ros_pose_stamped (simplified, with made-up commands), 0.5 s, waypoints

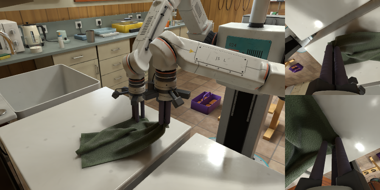R 617 -228 16, 0 0 -100, 11 -99 0, 27. L 660 -54 104, 0 0 -100, 97 -26 0, 9. Camera 1100 282 488, -63 -63 -46, -70 72 -2
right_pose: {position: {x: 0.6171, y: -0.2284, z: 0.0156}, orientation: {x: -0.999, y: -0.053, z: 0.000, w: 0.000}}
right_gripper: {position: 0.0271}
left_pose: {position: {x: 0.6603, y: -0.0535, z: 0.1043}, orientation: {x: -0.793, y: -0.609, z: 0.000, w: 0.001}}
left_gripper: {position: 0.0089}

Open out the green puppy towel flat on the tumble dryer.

right_pose: {position: {x: 0.6164, y: -0.2290, z: 0.0144}, orientation: {x: -0.999, y: -0.053, z: 0.000, w: 0.001}}
right_gripper: {position: 0.0085}
left_pose: {position: {x: 0.6600, y: -0.0535, z: 0.1047}, orientation: {x: -0.793, y: -0.609, z: -0.001, w: 0.001}}
left_gripper: {position: 0.0043}
